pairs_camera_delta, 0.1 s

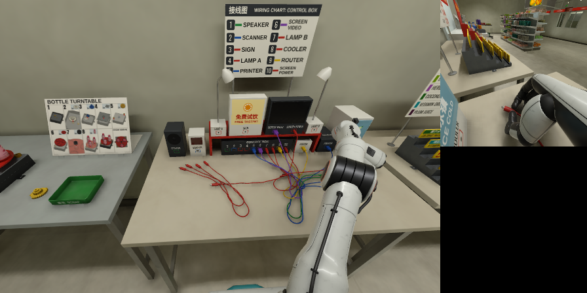R 751 89 899, 34 46 82, 75 39 -53, 0, tips 25 51 154, 26 78 157, 10 62 94, -14 59 84, -30 58 76. Base. Head -3 37. Camera 622, 0 -80 -60

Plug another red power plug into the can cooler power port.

position x=+0 y=+0 z=+0 rotation rx=+0.1 ry=+0.0 rz=+0.1 thumb thumb_x=+0 thumb_y=+3 thumb_z=-1 index index_x=+0 index_y=-2 index_z=-1 middle middle_x=+0 middle_y=+0 middle_z=+1 ring ring_x=+0 ring_y=+0 ring_z=+0 little little_x=+1 little_y=+0 little_z=+0 | base forward=+0 left=+0 turn_left=+0.0
